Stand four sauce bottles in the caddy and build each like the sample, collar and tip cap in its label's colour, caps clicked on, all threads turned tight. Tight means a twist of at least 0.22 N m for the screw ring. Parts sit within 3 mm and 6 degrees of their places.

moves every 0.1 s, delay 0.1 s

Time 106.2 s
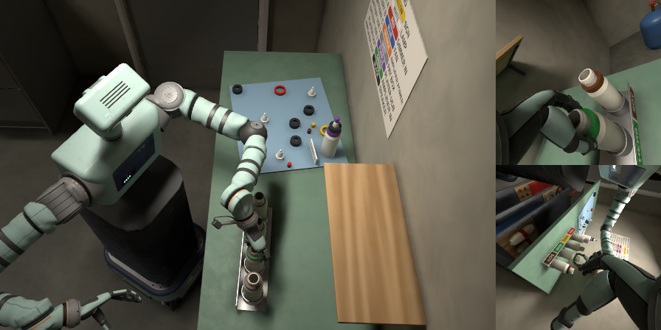C557 R424768306576553462544500590081t513490603i518589604m503590605e317761327 L508791359500600500435500576048t512492604i520432606m506432605e508762449

Lt500502500i500498500m500498500
Lt500504500i500496500m500496500
Lt501508500i500491500m500491500
hold
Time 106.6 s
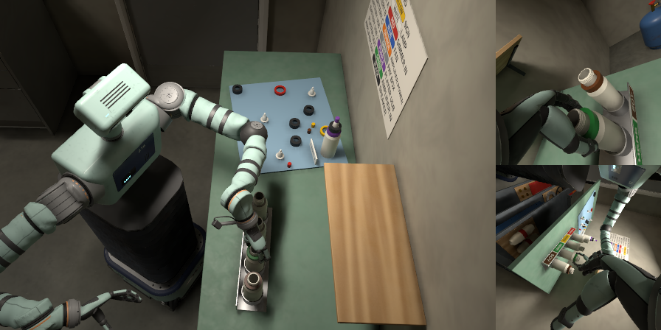C557 R424768306576553462544500590081t513490603i518589604m503590605e317761327 L508791359500600500435500576060t512498605i520425606m506425605e508762449

hold
Lt500501500
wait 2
L500498502
hold
L500490501
L500479501501502501500
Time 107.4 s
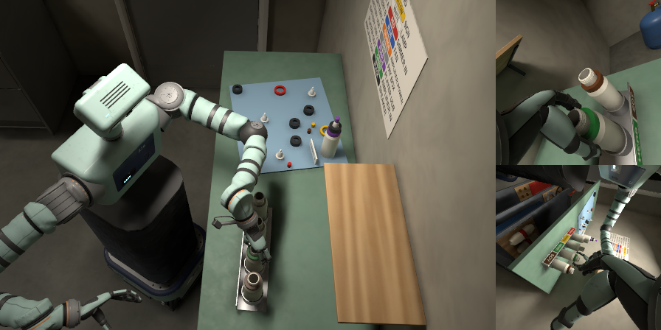C557 R424768306576553462544500590081t513490603i518589604m503590605e317761327 L508791359500600500435500576065t513500605i520422606m506422605e508761449

L501468507501507501500
L502459514500512500500e505486510
L505460527499514500500
L509469541500515500500
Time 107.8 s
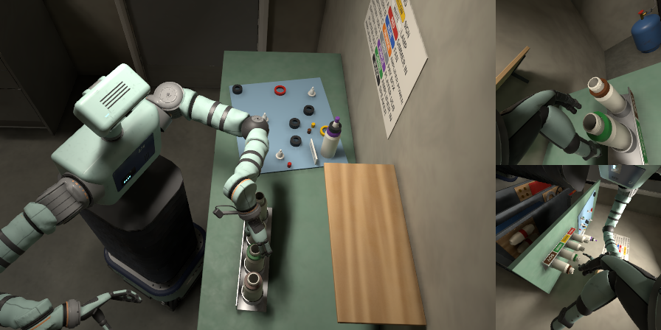C557 R424768306576553462544500590081t513490603i518589604m503590605e317761327 L509776363500600500446500584065t513500605i520422606m506422605e510755455

L511478549500514500500
L512484552500513501500
L512490553501512501500
L512494554501511500500e501506547
